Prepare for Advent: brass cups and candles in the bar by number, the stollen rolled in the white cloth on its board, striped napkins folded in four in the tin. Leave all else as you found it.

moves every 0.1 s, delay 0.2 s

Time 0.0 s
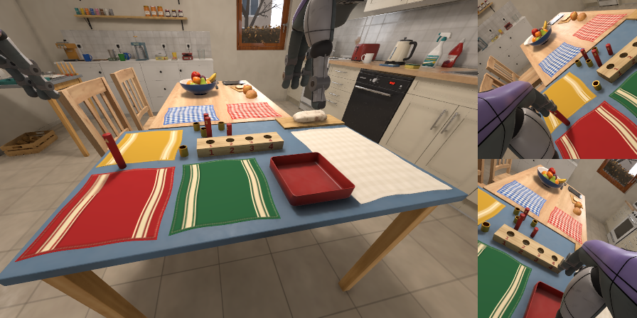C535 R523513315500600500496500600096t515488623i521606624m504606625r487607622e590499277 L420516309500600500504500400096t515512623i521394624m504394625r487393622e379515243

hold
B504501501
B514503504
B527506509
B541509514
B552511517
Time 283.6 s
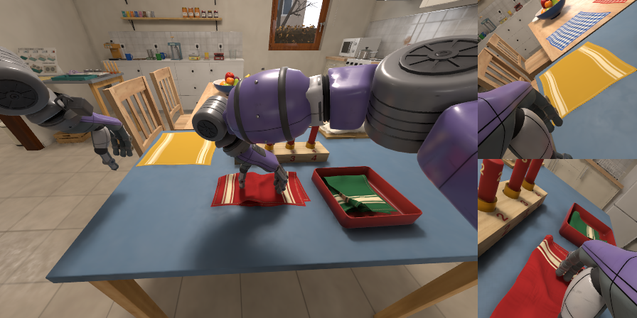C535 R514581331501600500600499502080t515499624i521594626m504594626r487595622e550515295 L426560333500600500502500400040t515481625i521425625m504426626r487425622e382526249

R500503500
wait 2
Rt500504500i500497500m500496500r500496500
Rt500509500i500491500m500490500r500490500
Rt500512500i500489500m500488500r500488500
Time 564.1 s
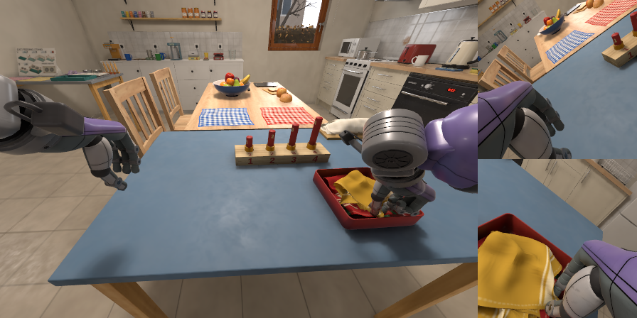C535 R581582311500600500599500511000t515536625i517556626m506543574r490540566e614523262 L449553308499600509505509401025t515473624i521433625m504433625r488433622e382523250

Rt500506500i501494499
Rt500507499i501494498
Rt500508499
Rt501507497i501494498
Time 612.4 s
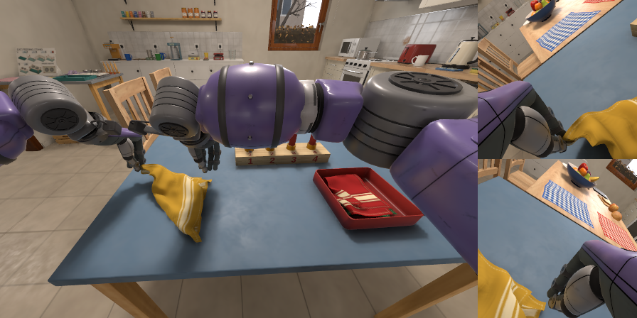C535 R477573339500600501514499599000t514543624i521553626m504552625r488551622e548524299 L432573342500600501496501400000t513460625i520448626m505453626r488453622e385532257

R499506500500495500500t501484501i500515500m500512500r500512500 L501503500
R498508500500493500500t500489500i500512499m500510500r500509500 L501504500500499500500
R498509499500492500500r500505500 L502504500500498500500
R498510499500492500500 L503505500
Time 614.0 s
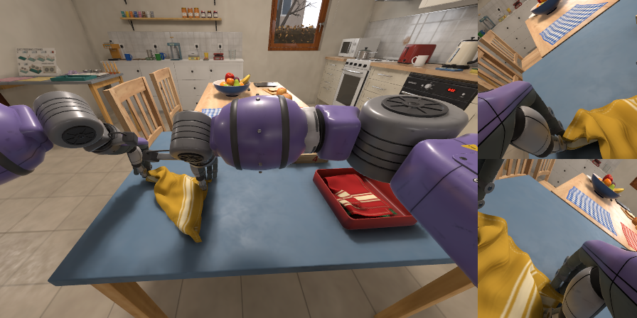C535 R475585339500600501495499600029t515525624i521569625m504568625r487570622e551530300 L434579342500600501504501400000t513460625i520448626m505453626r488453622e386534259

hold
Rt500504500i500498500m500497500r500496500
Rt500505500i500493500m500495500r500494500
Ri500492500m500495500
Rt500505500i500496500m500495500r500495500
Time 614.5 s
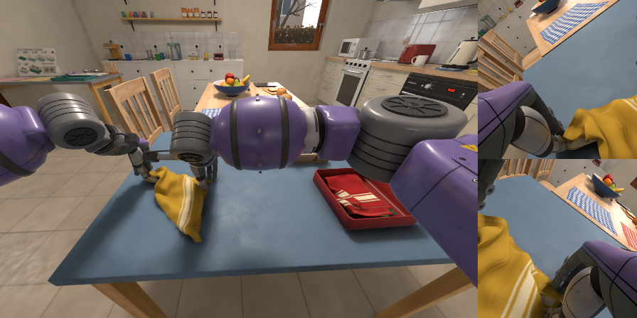C535 R475585339500600501495499600026t515526624i521568625m504567625r487568622e551530300 L435579342500600501505501400000t513460625i520448626m505453626r488453622e386534260

Rt500505500i500497500m500496500
Rt501503499i500499500m500499500r500495500
Rt501509498i500495499m500498499r500494500
Rt502514496i500492498m500496499
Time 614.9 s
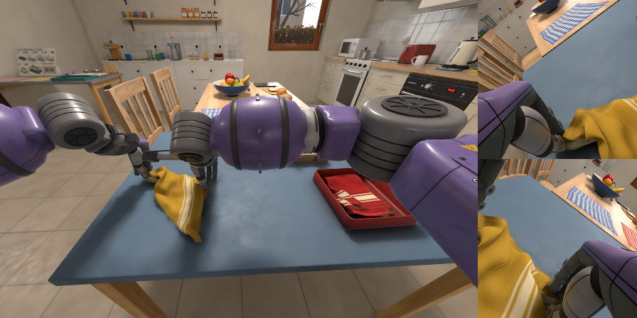C535 R475585339500600501495499600015t514531625i521562625m504561625r487562622e551530300 L435579342500600501505501400000t513460625i520448626m505453626r488453622e386534260

Rt502514496i500492498m500495499
Ri500494498m500496499r500498500
Rt500505498i500496499r500498500
Rt500502500i500498500m500499500
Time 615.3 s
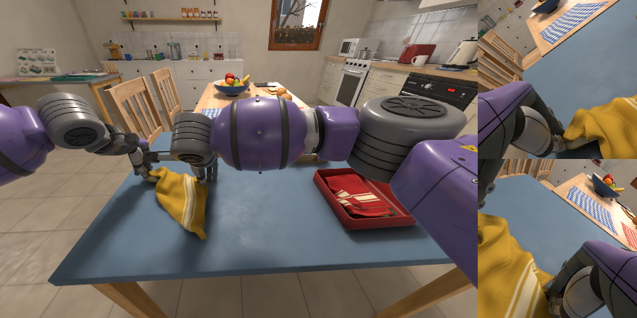C535 R475586339500600501495499600000t516541622i521556624m504557624r487556622e551531300 L435579342500600501505501400000t513460625i520448626m505453626r488453622e386534259

Rt499499500i500499500r500498500
Rt499497501i500500501
Rt499500500i500499500
Rt500508498i499495498m500497499
Rt502516494i499491496m501495498r500499500
Rt502516493i499490496
Rt502516493m500494498
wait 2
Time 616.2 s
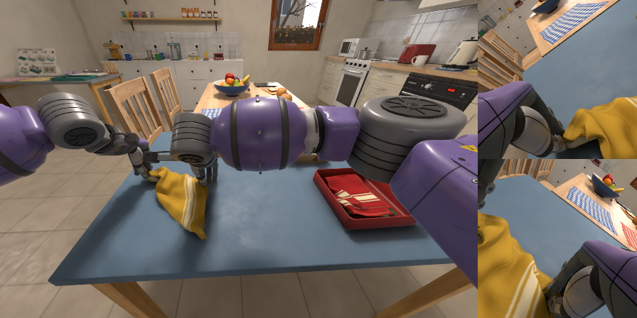C535 R475586339500600501495499600000t516541622i520555624m504556625r487552622e552531300 L435579342500600501505501400000t513460625i520448626m505453626r488453622e386534259

Ri500489496r500499500
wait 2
Rt501517493
hold
R500499500
R500496500i499488495m501494497r500499500
R499493500
R499490500t501516493 L500500499
R500488500 L500500498
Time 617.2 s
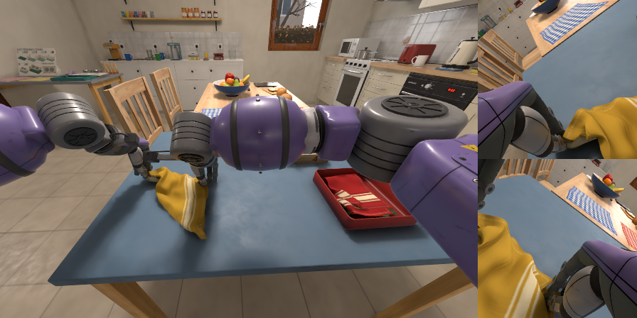C535 R476585339500600501495499600000t516543622i522555625m504555624r487551622e552530300 L435579342500600501505501400000t513460625i520448626m505453626r488453622e386534259

R500486500m500497499 L500499497
R500483500 L500492497
R500481500 L500485497
R500479500 L500480497
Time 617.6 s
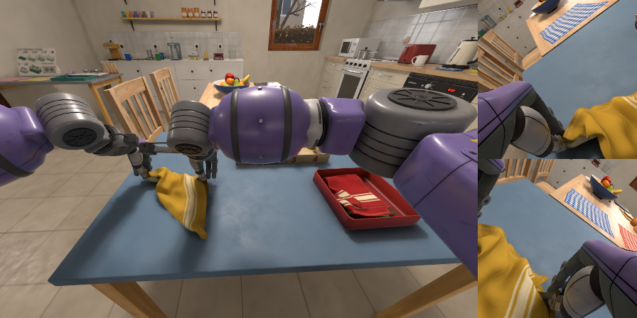C535 R475580339500600501495499600000t516543622i522555625m504552623r487551622e552527299 L435579341500600501505501400000t513460625i520448626m505453626r488453622e386534259

R500479501 L500479497
R500480500 L500479497
R500481500 L500481497
R500485500 L501485498
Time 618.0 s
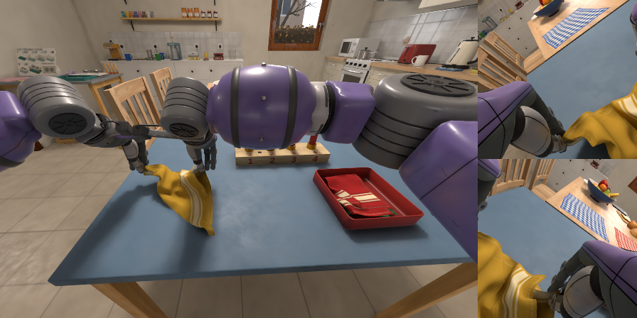C535 R475571339500600501495499600000t516543622i522555625m504552623r487551622e551523299 L434571340500600501505501400000t513460625i520448626m505453626r488453622e385531258

R500489500 L501490499e500493499
L500495500
R500498500
hold
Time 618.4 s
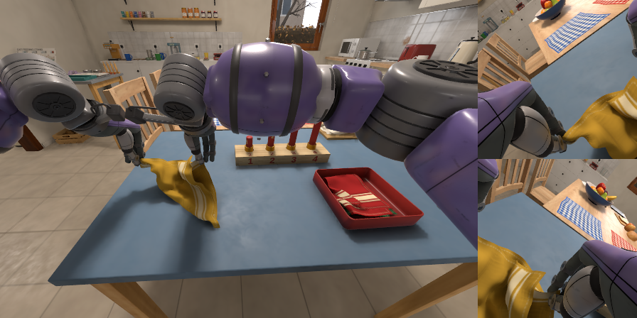C535 R475566339500600501495499600000t516543622i522555625m504552623r487551622e551520298 L435565339500600501505501400000t513460625i520448626m505453626r488453622e386529258

L500500500
hold
hold
R501496500 L500496500
R501491500 L500491500
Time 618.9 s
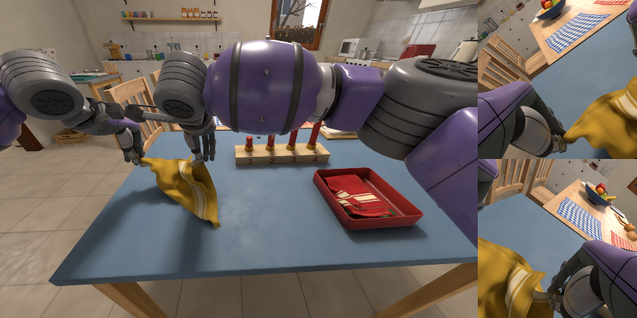C535 R475566339500600501495499600000t516543622i522555625m504552623r487551622e551520298 L435565339500600501505501400000t513460625i520448626m505453626r488453622e386529258

R502485501 L501485499
R502481501 L501482499
R503476501 L501477500
R503472501 L501473500
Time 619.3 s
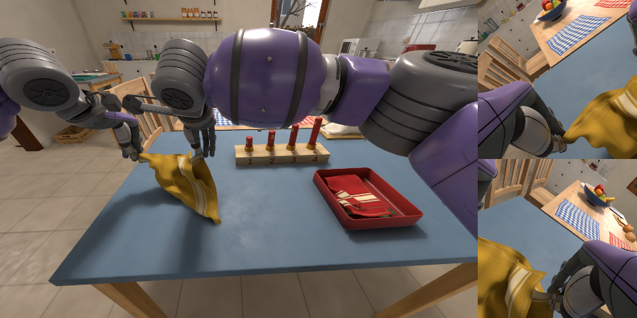C535 R476560339500600501495499600000t516543622i522555625m504552623r487551622e552518298 L435560339500600501505501400000t513460625i520448626m505453626r488453622e386527259

R504471501 L501470499
R504470501 L501470499
R504470501499500499500 L500470499499500500500e505485502
R503471501 L501471499
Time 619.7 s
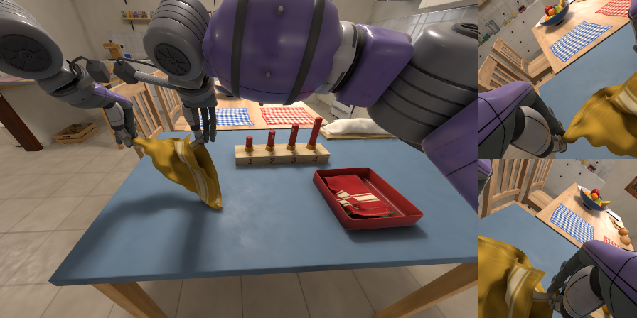C535 R478549340500600501495499600000t516543622i522555625m504552623r487551622e552512296 L435548339500600501505501400000t513460625i520448626m505453626r488453622e388523260

R503471500498500500500 L500471499498500500500
R504469500 L501470499498500500500
R504470500498500500500 L502471499498500500500
R503471501 L502470499498500500500
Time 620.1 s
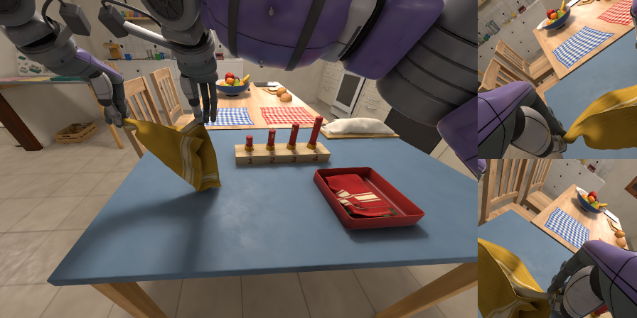C535 R479536340500600499495501600000t516543622i522555625m504552623r487551622e551506294 L435536338500600498505498400000t513460625i520448626m505453626r488453622e391517262

R503472501498500500500 L502472500
R503475500 L503475500498500500500
R503478500499500500500 L503478501
R502482500 L502482501
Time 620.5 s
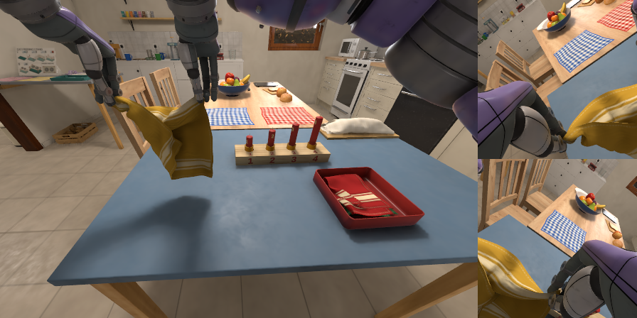C535 R480524340500600496495504600000t516543622i522555625m504552623r487551622e548501291 L436524338500600496505496400000t513460625i520448626m505453626r488453622e395512265

R501487501499500499500 L501488500e505490501
R501491501 L501492500
L501495500499500500500
hold
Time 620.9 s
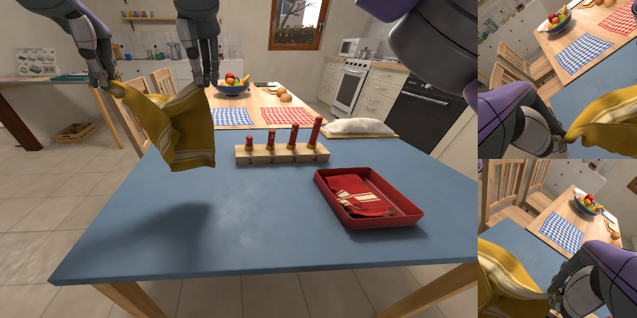C535 R481518340501600495495505600000t516543622i522555625m504552623r487551622e546498290 L437519338500600495505495400000t513460625i520448626m505453626r488453622e397508265

L500500501500500500500
hold
hold
hold
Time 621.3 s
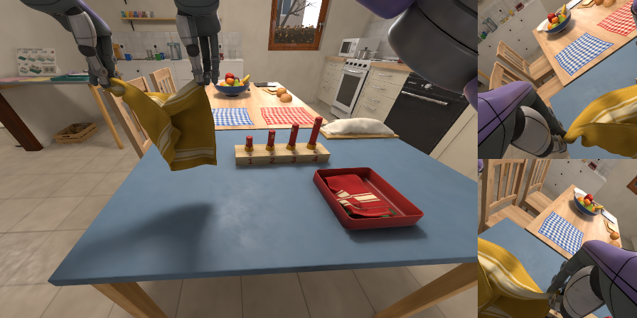C535 R481518340501600495495505600000t516543622i522555625m504552623r487551622e546498290 L437519338500600495505495400000t513460625i520448626m505453626r488453622e398508266

hold
hold
hold
hold
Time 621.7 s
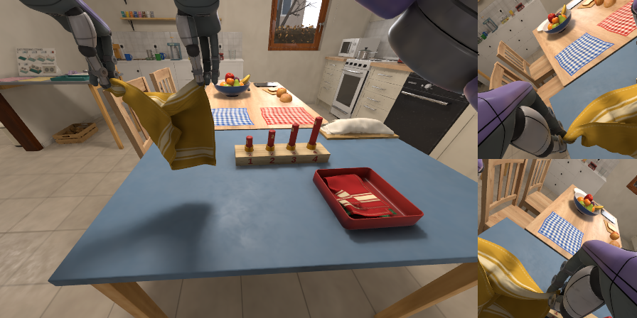C535 R481518340501600495495505600000t516543622i522555625m504552623r487551622e546498290 L437519338500600495505495400000t513460625i520448626m505453626r488453622e398508266

hold
hold
hold
hold
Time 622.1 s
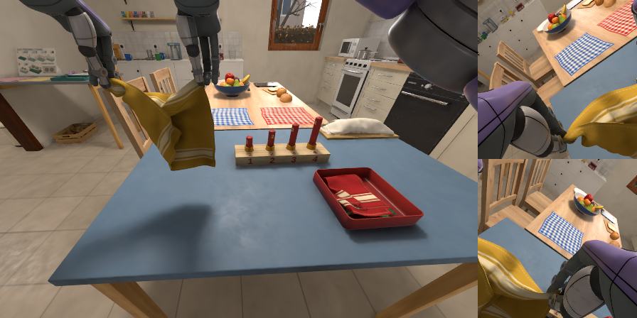C535 R481519340501600495495505600000t516543622i522555625m504552623r487551622e546498290 L437519338500600495505495400000t513460625i520448626m505453626r488453622e398508266

R501499500 L500501499500500499500
R502497499 L501503499500500498500
R503494499500500498500 L502507499501500496500
R504492499501500497500 L503510499501500494500
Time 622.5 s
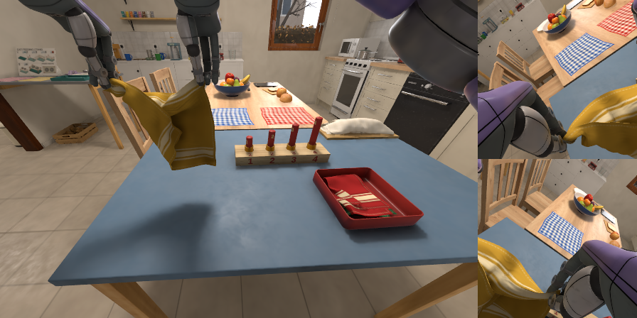C535 R481518340501600495495505600000t516543622i522555625m504552623r487551622e546498290 L437519338501600495505495400000t513460625i520448626m505453626r488453622e397508266

R504491499501500496500 L504514499501500492500
R505490498501500496500 L506516499501500490500e490520498
R505488498501500495500 L508518498502500489500e489522497
R504487498502500495500 L509519498502500489500
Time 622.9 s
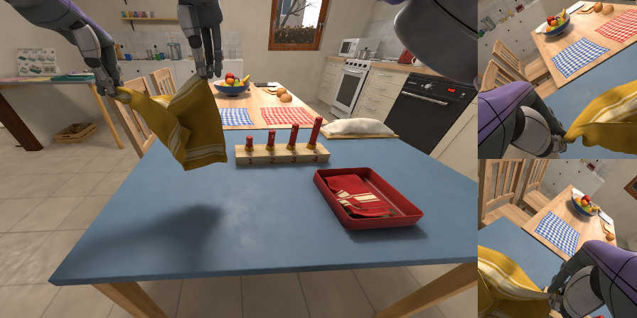C535 R484514339506600496495504600000t516543622i522555625m504552623r487551622e545496288 L440524337512599496504496400000t513460625i520448626m505453626r488453622e394514264

R502486498502500494500 L511519498502499488500
R502486498502500495500 L513519499501499488500
R499488498501500494500 L515520499501500488500
R498489498501500495500 L516518499502500488500
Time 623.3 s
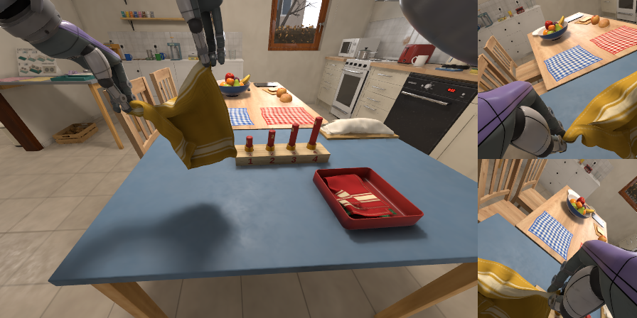C535 R485509339513599498496502600000t516543622i522555625m504552623r487551622e542492286 L445532337528596499504498400000t513459625i520448626m505453626r488453622e389522262

R497490498501500495500 L516516499502500489500
R497491498502500495500 L515514499501500490500
R496494498502500496500 L515512499501500491500
R496495498501500497500 L512509500501499492500i500514495
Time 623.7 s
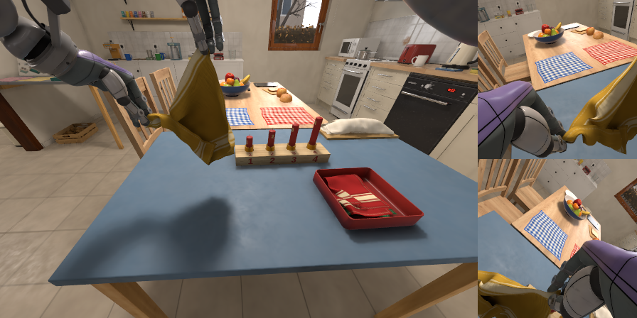C535 R484505338520598500496501600000t516543622i522555625m504552623r487551622e537489283 L452538336542591501504499400000t513459625i520448626m505453626r488453622e387527260

R497496499500500498500 L509506500501499494500
R498498499500499498500 L506504500
hold
R500500500 L501501500500500499500t503480492
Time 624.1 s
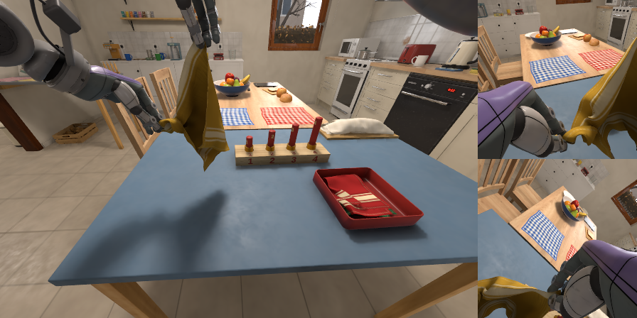C535 R483503337524597501495500600000t516543622i522555625m504552623r487551622e533489282 L456541336550587502505500400000t514459625i523449626m505453625r488453622e386530259

hold
hold
hold
hold
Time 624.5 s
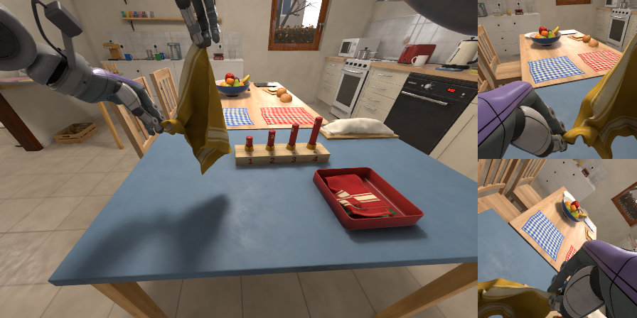C535 R483503337524597501495500600000t516543622i522555625m504552623r487551622e533489281 L456541336551586502505500400000t514459625i523449626m505453625r488453622e386530259

hold
hold
hold
R501501500500500501500 L498499500500500501500
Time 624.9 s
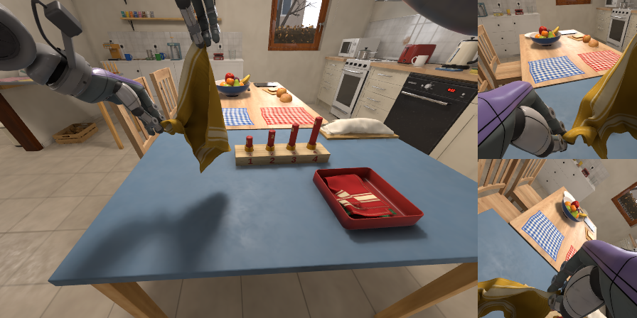C535 R483503337524597501495500600000t516543622i522555625m504552623r487551622e533489281 L456541336551586502505500400000t514459625i523449626m505453625r488453622e386530259

R502501501501500501500 L496498500501500503500
R503503502501500502500 L493495501501500505500
R504504502501500503500 L490493501501499506500
R505506502502500504500 L486491502501499508500
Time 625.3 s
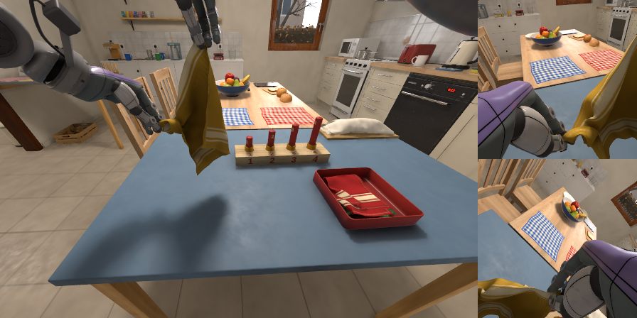C535 R484504338523597502495499600000t516543622i522555625m504552623r487551622e535489282 L455541336548588503505501400000t514459625i523449626m505453625r488453622e386529259

R505507503502500504500 L485489502502499509500
R504509504502499505500 L484486502502499511500
R504511504503499506500 L483484502502499512500
R504512503503500506500 L484483502502499512500e504484501
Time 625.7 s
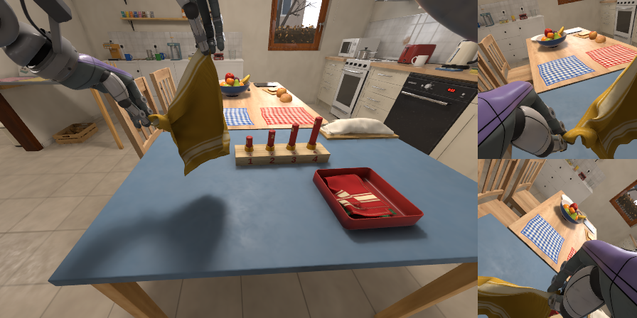C535 R485507339517598505494496600000t516543622i522555625m504552623r487551622e542491285 L448536337536593506506504400000t514459625i523449626m505453625r488453622e387526259

R503514503503500506500 L484482503503499512500e504484501
R501515503502500506500 L485481503503499513500
R499515504503500505500 L487481503502499513500
R498514504503500505500 L490482502502500511500
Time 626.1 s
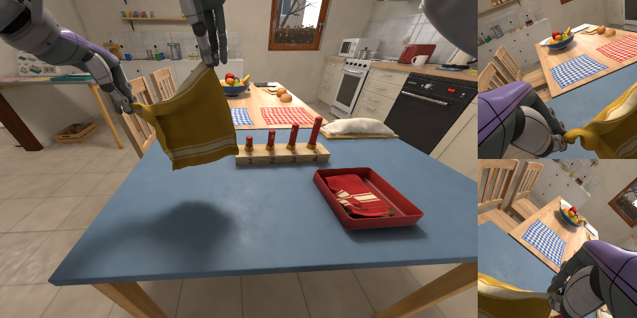C535 R486512341508599509495491599000t516543622i522555625m504552623r487551622e550494287 L441529339520598510507509401000t514458625i523449626m505453625r488453622e388521260

R497513503502499505500 L492483502502500510500
R497512502502499504500 L494485502502500509500
R497509501502500503500 L496488502502500507500
R498507501501500502500t502515494 L497492501501500505500
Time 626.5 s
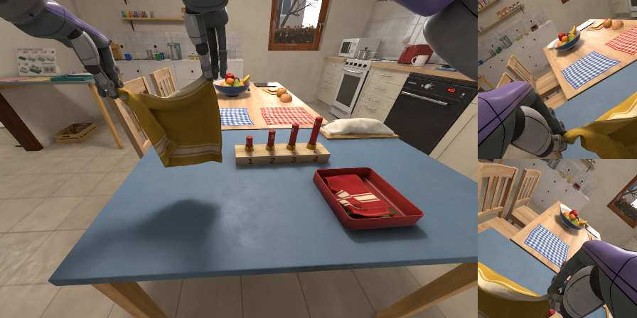C535 R485518342502599513495487599000t516543622i522555625m504552623r487551622e554498289 L437522340505599513505512401000t514458625i523449626m505453626r488453622e391516262

R498505501500500502500 L498495501501500504500
Rm501497499 L499498501
Ri498487495r500499500
hold
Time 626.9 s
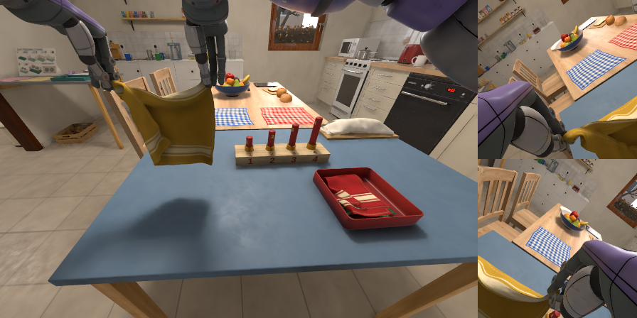C535 R484520342499599513495486599000t516544622i522556625m504552624r487551622e554499290 L436520340499599514504514401000t514458625i523449626m505453626r488453622e392515263

Rt502515493
L500500500
hold
hold
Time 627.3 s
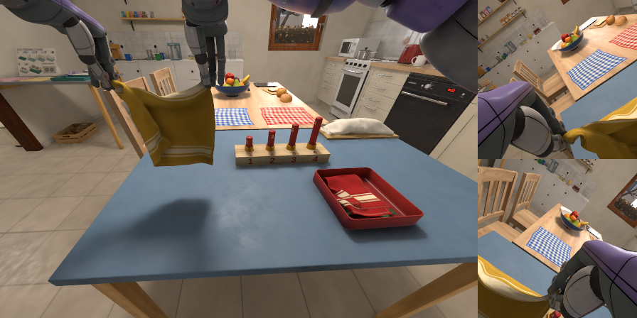C535 R484520342499599514495486599000t516544622i522556625m505552624r487550622e554499290 L436520340499599514504514401000t514458625i523449626m505453626r488453622e392515263

hold
hold
R500501496 L500501496
R500503491 L499503491499500500500
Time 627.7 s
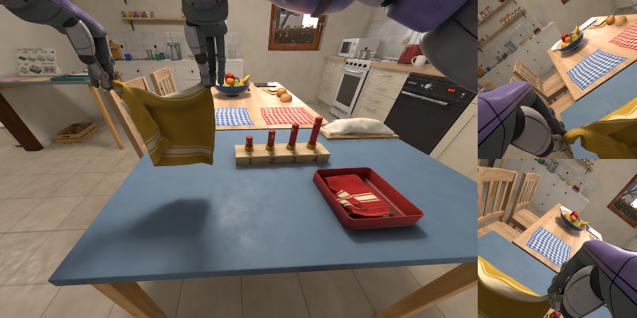C535 R484520342499599514495486599000t516544622i522556625m505552624r487550622e554499290 L435520340499599514504514401000t514458625i523449626m505453626r488453622e392515263

R499505486 L499505486
R498506482 L499506482
R498507478499500500500 L498507478499500500500
R498508475498500500500 L498508475
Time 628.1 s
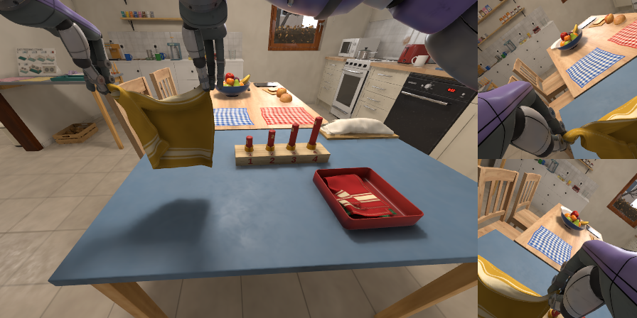C535 R483522337499599514495486599000t516544622i522556625m505552624r487550622e556499290 L435522335499599514504514401000t514458625i523449626m505453626r488453622e389516260

R498508474 L498509474498500500500
R498509474498500499500 L498510474
R498511474 L498511474498500499500e489504481
R498514476498500500500 L499512476498500499500
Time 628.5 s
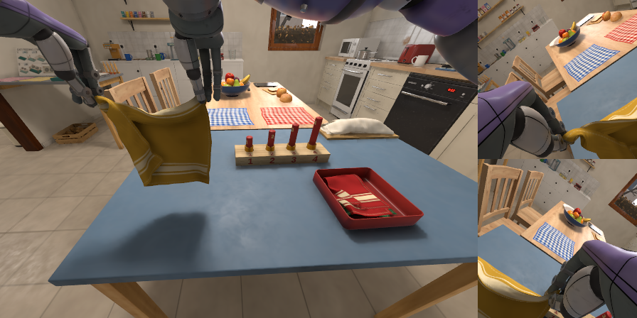C535 R483525327499599512495488599000t516544622i522556625m505552624r487550622e558499290 L434525325499599512505512401000t514458625i523449626m505453626r488453622e385519254

R499517479497500500500 L500516479497500500500
R500520482496500500500 L500520481496500500500
R500523486496500500500 L500523485496500500500
R500524491496500500500 L500523491496500500500
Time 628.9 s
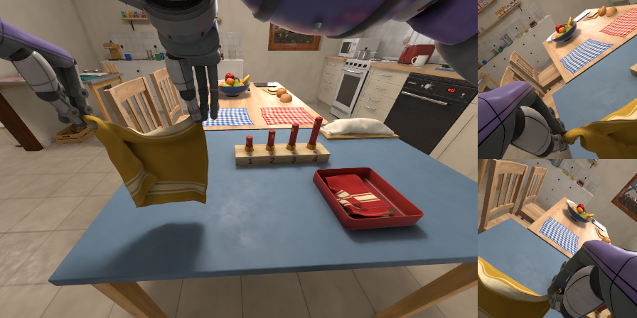C535 R482532318499600509495491600000t516544622i522556625m505552624r487550622e558500290 L434532315499600509505509400000t514458625i523449626m505453626r488453622e381521247

R500521504496500499500 L500521504496500500500
R500518516496500499500 L499519517496500500500
R499515523497500500500 L499516524497500499500
R499515525498500500500 L499515525497500500500
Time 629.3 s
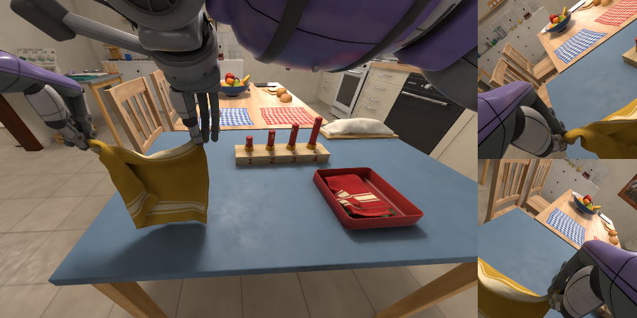C535 R482540318500600503495497600000t516544622i522556625m505552624r487550622e558505293 L434540316500600503505503400000t514458625i523449626m505453626r488453622e381524247

R499515525498500500500 L499514524498500500500
R499516524498500500500 L499515524498500500500
R499517523498500500500 L498517523e505502509
R498517522 L498517522499500500500
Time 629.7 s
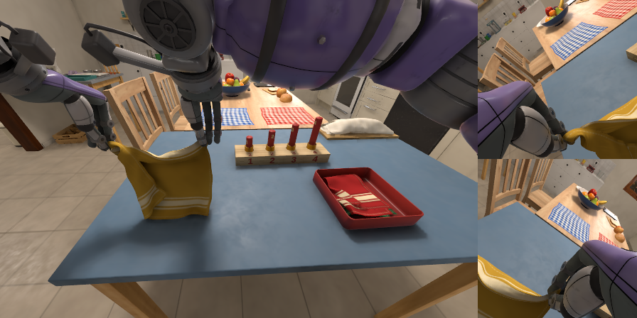C535 R482547328500600500495500600000t516544622i522556625m505552624r487550622e558510295 L433546326500600499505499400000t514458625i523449626m505453626r488453622e383526253

R499518522499500500500 L499517522499500500500
R499518521499500500500 L499519522499500500500
R499519521498500500500 L499519522499500500500
R499518521 L499519521499500500500
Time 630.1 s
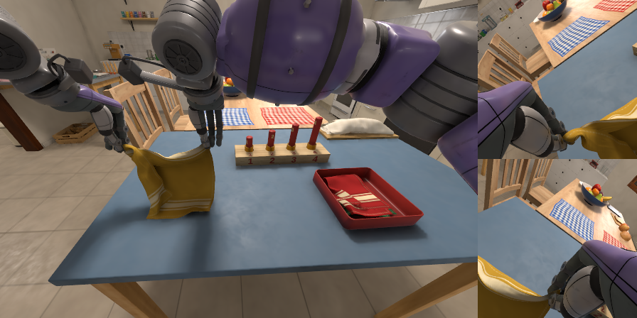C535 R481554337500600497495503600000t516544622i522556625m505552624r487550622e556515296 L433554335500600497505497400000t514458625i523449626m505453626r488453622e386527258

R499519521499500500500 L499518521499500500500
R499519521499500500500 L499519521498500500500
R499519520 L499519520
R499520520 L499520519
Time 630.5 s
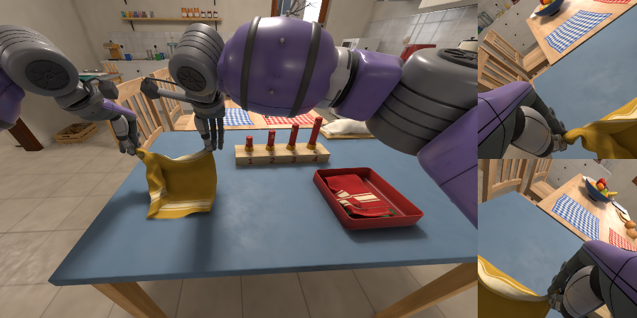C535 R481561345501600495495505600000t516544622i522556625m505552624r487550622e553520298 L433561343500600495505495400000t514458625i523449626m505453626r488453622e389530263

R499520519 L499520519501500500500
R499520519 L499521519502500500500e506505508
R499521519501500500500 L499521519
R499522518 L499521518
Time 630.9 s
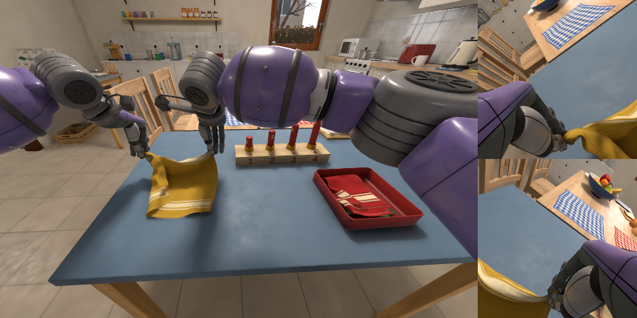C535 R480570353501600495495505600000t516544622i522556625m505552624r487550622e550524299 L432570351500600495504495400000t514458625i523449626m505453626r488453622e392533267

R499521517502500500500 L499521517501500500500
R499519515 L499520515502500500500
R499518512503500501500 L500518512503500500500
R499516508503500501500 L500515508503500500500
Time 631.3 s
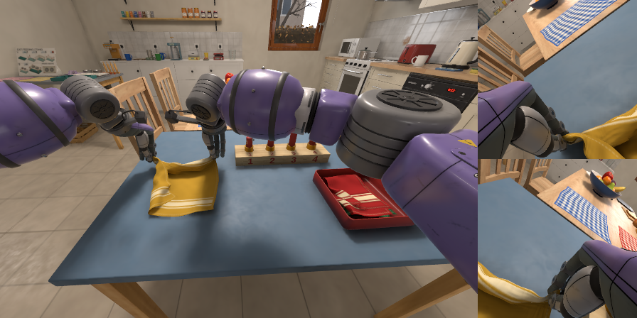C535 R480578361501600496495504600000t516544622i522556625m505552624r487550622e547530300 L432578358500600496504496400000t514458625i523449626m505453626r488453622e395536271

R500512505503500500500 L499511505503500500500
R500508504503500500500 L499509503
R500505502 L499505502502499500500
hold
